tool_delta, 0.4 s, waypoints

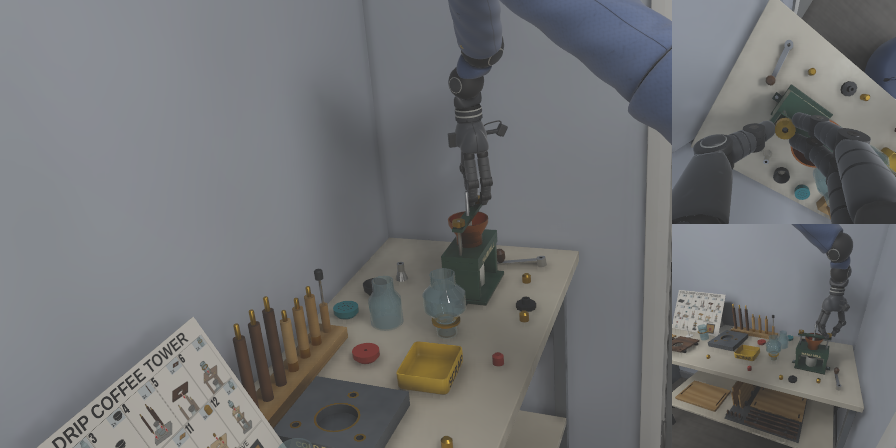R 241 632 1646, 1 100 0, 9 -1 -100, 19, tips 0 -23 177, 15 20 178, -15 18 178. Base. Camera 1620, -5 37 93, 99 13 0

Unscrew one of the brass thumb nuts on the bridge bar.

R498500500500500460483t500510496i500493498m500494498 B500500500
